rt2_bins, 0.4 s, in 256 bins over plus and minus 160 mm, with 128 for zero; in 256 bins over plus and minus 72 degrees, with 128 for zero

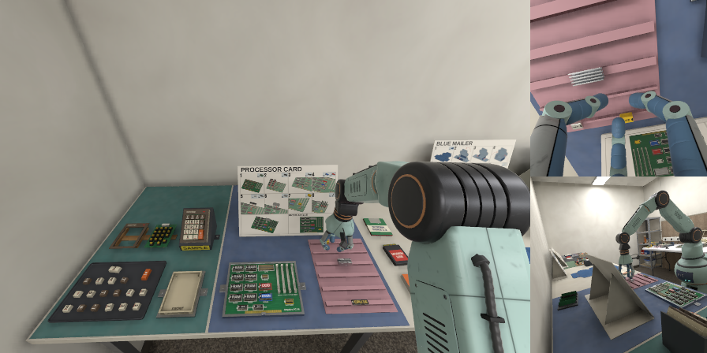R 517 -63 66, -1 1 -100, 68 74 0, 31, tips 0 -23 146, 21 11 147, -20 11 146. Base. Camera 63 207 690, 83 -3 -56, -4 -100 0

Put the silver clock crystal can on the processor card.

0 160 73 126 127 129 63 200 128 128 128 128 128 128 128 128 128 128 128 128
